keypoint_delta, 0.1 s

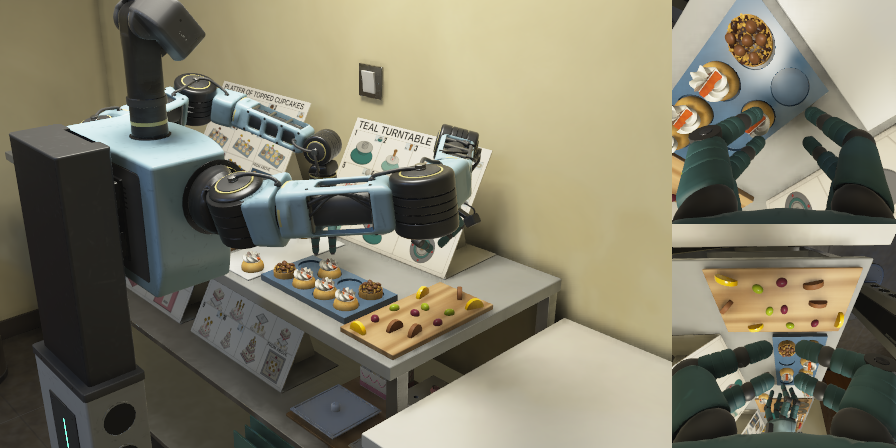R 163 608 1387, -18 96 21, -75 0 -66, 18, tips 19 -17 109, 19 17 109, -19 17 109, -19 -17 109. L -35 701 1629, 0 100 0, 2 0 100, 42, tips 19 29 131, 19 -29 131, -19 -29 131, -19 30 131. Base. Camera 774, -1 37 93, 100 1 0

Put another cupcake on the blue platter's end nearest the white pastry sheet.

R500500501503500503496500497t500500500i500500500m500500500r500500500 L479499584505501494494501504t500500500i500500500m500500500r500500500 B500500500
